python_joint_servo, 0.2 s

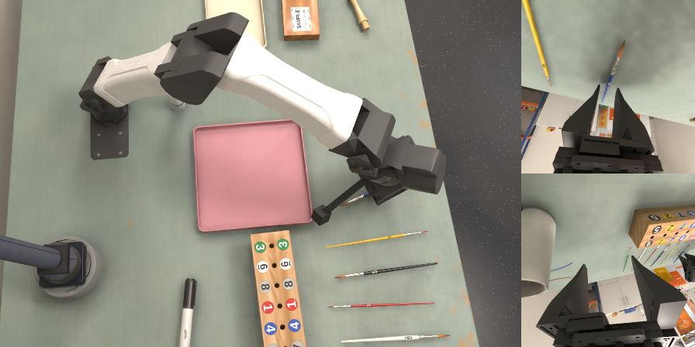R joints -16 -4 112 56 69 -26, 343 -336 112, 36 27 -89, -27 95 18, 75. L joints 27 46 65 47 111 41, 538 99 17, 47 17 -87, -32 95 1, 27. Camera 297 -194 937, 4 34 -94, 100 -9 0
right.servo_j([-0.280, -0.078, 1.949, 0.980, 1.202, -0.459])
right.gripper.move(0.075)
left.servo_j([0.465, 0.801, 1.140, 0.825, 1.939, 0.712])
left.gripper.move(0.027)

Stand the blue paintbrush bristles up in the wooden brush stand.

left.servo_j([0.464, 0.803, 1.140, 0.825, 1.939, 0.712])
